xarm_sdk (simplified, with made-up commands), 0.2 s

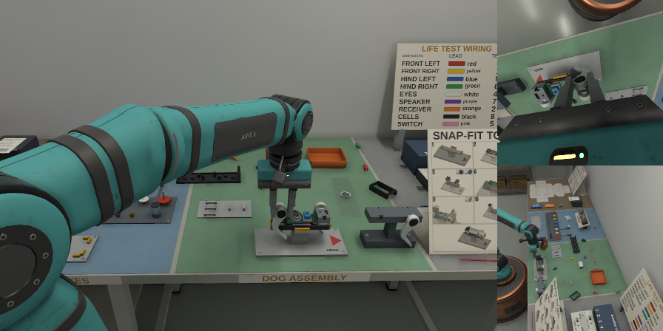R 467 -126 123, 0 0 -100, -29 96 0, 27. Camera -208 -238 616, 84 24 -48, 27 -96 0
arm.set_servo_cartesian([466.7, -126.3, 122.9, 179.9, -0.1, -163.0])
arm.set_gripper_position(207)

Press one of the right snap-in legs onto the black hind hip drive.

arm.set_servo_cartesian([466.2, -126.6, 120.6, 179.9, 0.0, -163.0])
arm.set_gripper_position(170)
